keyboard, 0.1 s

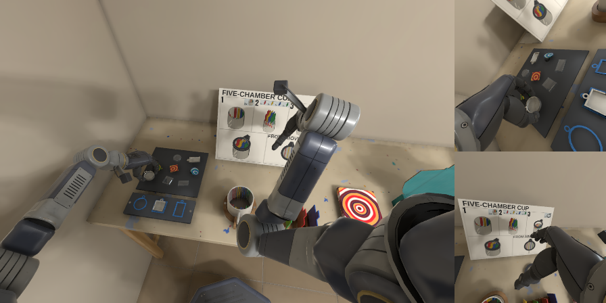R 167 420 403, -31 93 20, 59 2 81, 96, tips 15 -12 123, 21 106 124, 4 106 125, -13 107 122, -28 104 102. L -304 665 422, -1 100 0, -63 -1 -78, 33, tips 14 -21 124, 24 -69 125, 6 -70 125, -10 -42 56, -22 -42 51. Base. Camera 1516, 0 78 63, 100 0 0

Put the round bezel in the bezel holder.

L> a2 s15 e8 x15
